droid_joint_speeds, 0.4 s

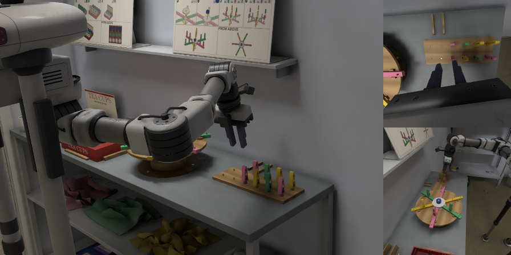R joints 86 90 -80 115 -91 85 20, 683 -209 139, 25 2 -97, 15 -99 2, 26. Torso joints 608. Base. Camera -351 -1126 642, 65 70 -31, 71 -70 -7

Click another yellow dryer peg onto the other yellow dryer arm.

[0.11, -0.12, -0.18, -0.19, -0.18, -0.13, 0.01, 0.77, 0.000, 0.000, 0.000, 0.000]
